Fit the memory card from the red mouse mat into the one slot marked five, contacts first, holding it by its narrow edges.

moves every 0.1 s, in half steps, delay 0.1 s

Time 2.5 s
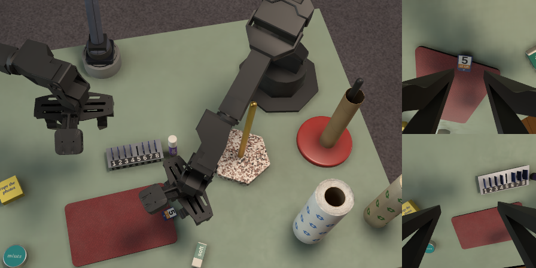C564 R443745370498600501600502505066 L494776337479597490543500410034

L497502496497502501500
L496514498496504500500
L491528500495506497500
L486542502494510495500
L482546504497512494500
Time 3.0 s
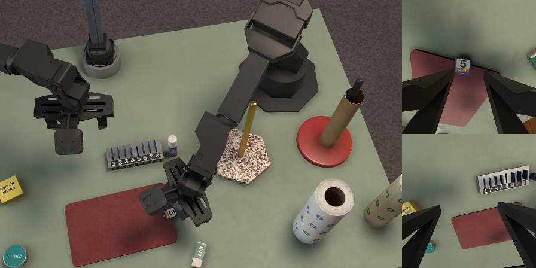C564 R443745370498600501600502505066 L494779337480597489541498409034

L484542505496510495500
L487530504
L490518502
hold
hold
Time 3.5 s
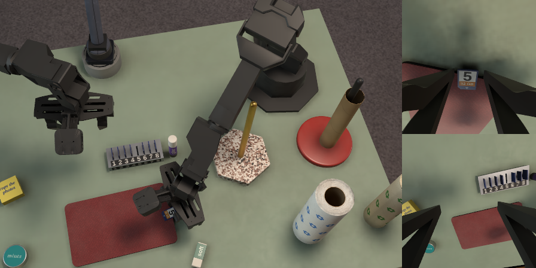C564 R443745370498600501600502505066 L491787338482598488537496407034

L496498498
hold
L496498498498500499492
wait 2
L499498493497500501500
L499498493497500501473
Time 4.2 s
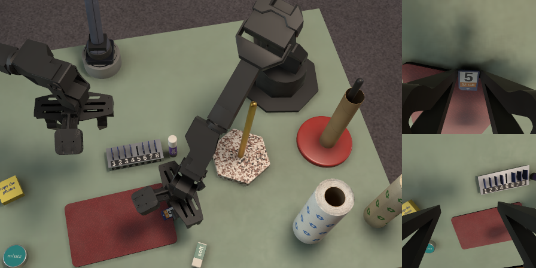C564 R443745370498600501600502505066 L491787339482598489537496407027

hold
hold
L501486494
L501470494
L499454493
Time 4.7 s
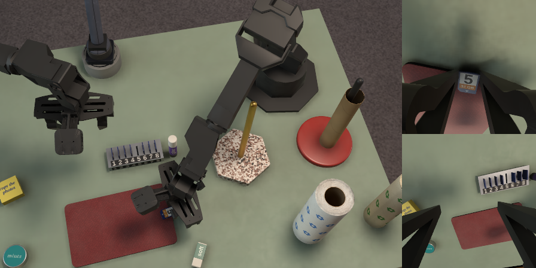C564 R443745370498600501600502505066 L491787339482598489536496407023

L495438493
L473430486495494504500
L447434486493486505500
L422450489493478505500
L406468494493474505500
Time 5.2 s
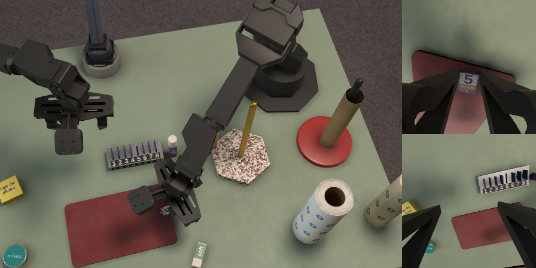C564 R443745370498600501600502505066 L488782338484598489542497409023

L405494496495474502500
L411510494496474503500
L427518493496480503500
L446522492496488503500
L465518493
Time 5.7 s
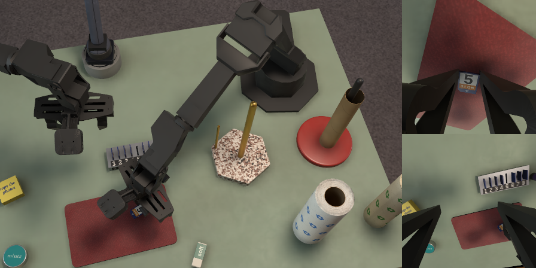C564 R443745370498600501600502505066 L473783339486598486557496418023

L476510490495498502511
L482500491
L487496491
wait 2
L494484490
L494468490
L492456489492502511500
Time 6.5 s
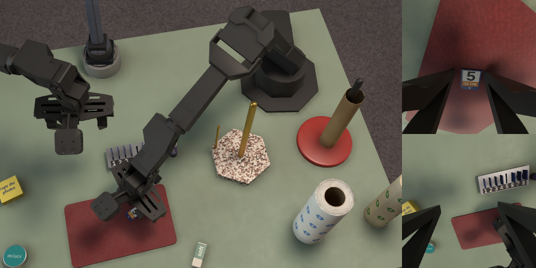C564 R443745370498600501600502505066 L470787339487598485559495419034

L490448488483502523500
L489440487474502536500
L490434485469502542500
L493436487468500544500
L498440490468500544500
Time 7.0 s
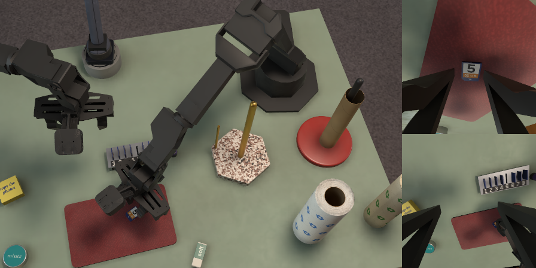C564 R443745370498600501600502505066 L469784338475594478558496418034

L501448494468500544500
L505458496469500542500
L503466495473498538500
L505472491479494532500
L504474488484492526500
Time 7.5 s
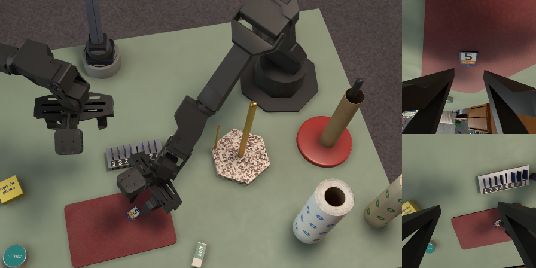C564 R443745370498600501600502505066 L469780339452579463555494417034

L504474488488490523500
L501474489492490520500
L500474491494490520500
L499476493496490520500
L499480493494492520500
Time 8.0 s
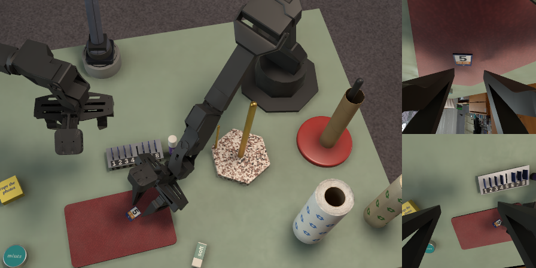C564 R443745370498600501600502505066 L469781338444570457555492417034

L498484495493492521500
L497486492491492525500
L497490492493492521500
L500492491
hold
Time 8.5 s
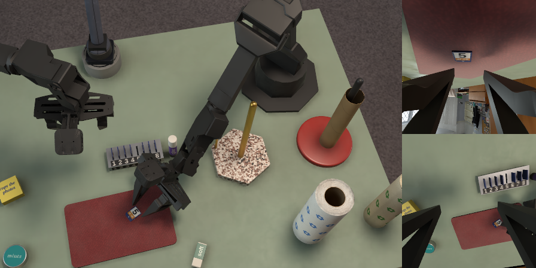C564 R443745370498600501600502505066 L469780338437561452556492417034

hold
L500494496498498504500
L498500499497500505500
L498508504496500507500
L495514509496500507500
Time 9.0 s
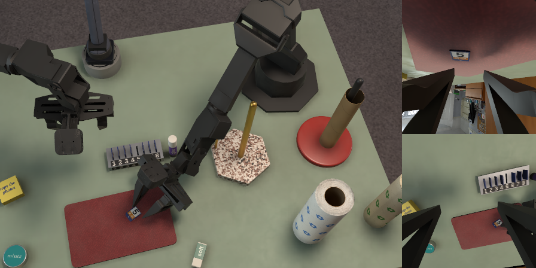C564 R443745370498600501600502505066 L469780338437559450558494419034

L494518512495500509500
L492516511
L490512511
L493504505
hold
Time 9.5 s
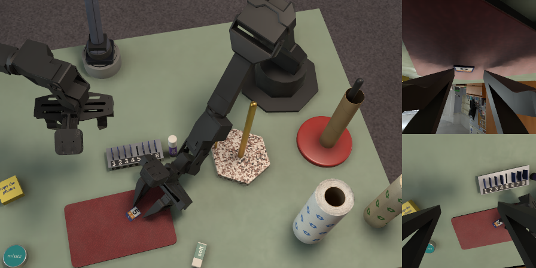C564 R443745370498600501600502505066 L469785339435556449558494419034

hold
L496496503
hold
L493496505499504502500
L491498509499506502500
L491498509
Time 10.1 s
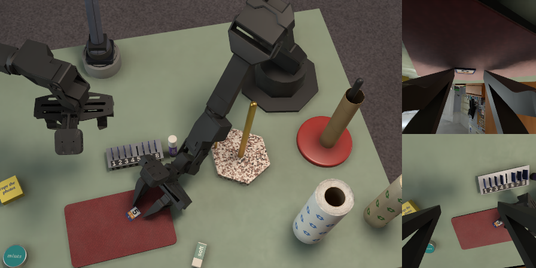C564 R443745370498600501600502505066 L468785340434556449559495419034

hold
hold
hold
L496502503
L495502502499500502493
hold
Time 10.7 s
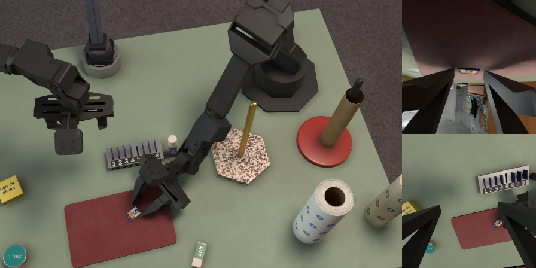C564 R443745370498600501600502505066 L468785340433555450557495418034

hold
hold
L499504502500502500473
hold
L498504504
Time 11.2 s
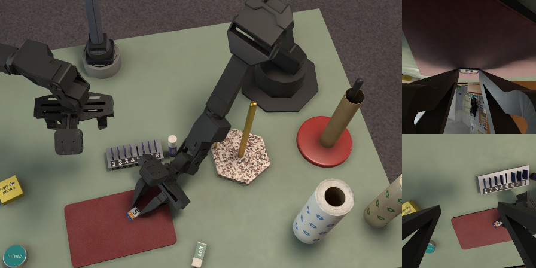C564 R443745370498600501600502505066 L467785340433554450557495418023

hold
L498500504500500500500
L498490504
L498476504
L498456504
L498438504
L496428500
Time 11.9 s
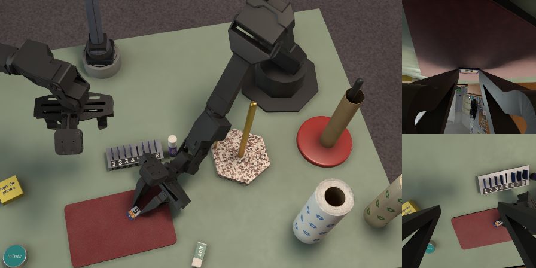C564 R443745370498600501600502505066 L468784341434556451557496418023

L494434499
L495448497
hold
L493464496
hold
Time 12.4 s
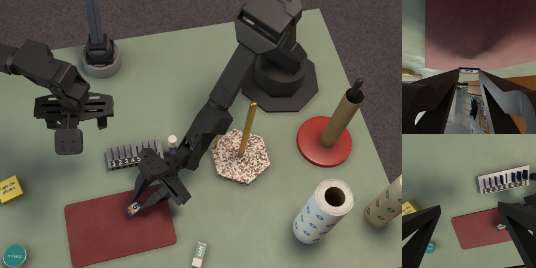C564 R443745370498600501600502505066 L468779341434557451557496418023

L491466495
L489460499502498510500
L486452502510494516500
L481442506518488525500
L480436508523486530500
L477434509528486533500
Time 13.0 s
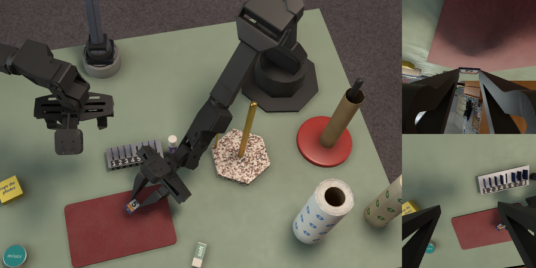C564 R443745370498600501600502505066 L467777343432557453561508421023

L477434513531486532500
L477434513532486530500
L478432511532486530500
L480434512533486528500
L479438514531486527500
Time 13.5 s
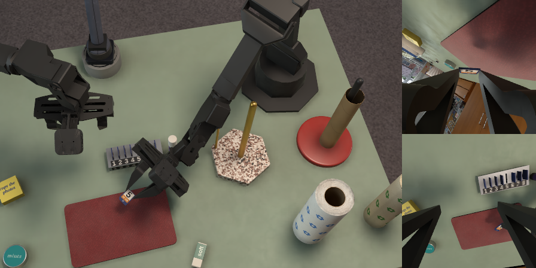C564 R443745370498600501600502505066 L465772346428556460567541438023

L482440513532486526500
L483442516533486524500
L482442518535486523500
L484444518536486521500
L485446519534486520500
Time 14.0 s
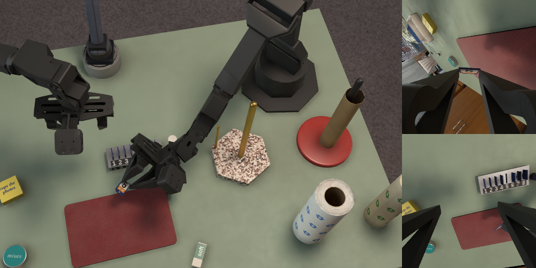C564 R443745370498600501600502505066 L464768350425557466566564461023

L488450519535484519500
L488452519536484517500
L490454519537484515500
L490456519536484514500
L492458520536482512500
